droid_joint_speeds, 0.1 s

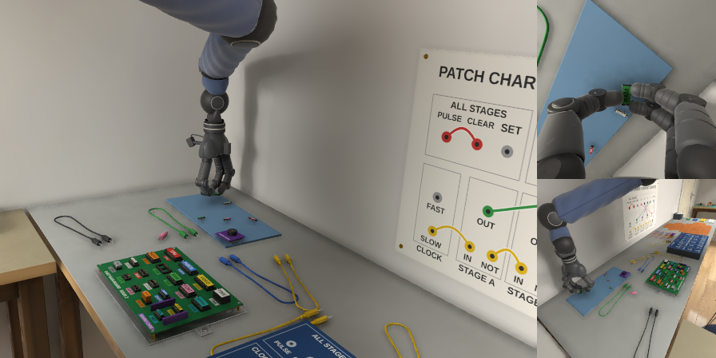R joints 77 20 -98 49 -73 -2 133, 974 -226 31, 0 0 -100, 97 -24 0, 9, tips 0 -16 159, 15 15 160, -15 15 161. Torso joints 839. Camera -346 -635 507, 94 18 -30, 20 -98 4

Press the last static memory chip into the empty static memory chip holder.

[0.07, 0.47, -0.08, 1.10, 0.03, -0.19, -0.71, 1.00, 0.000, 0.000, 0.000, 0.000, 0.000, 0.000, 0.000, 0.000, 0.000, 0.000]
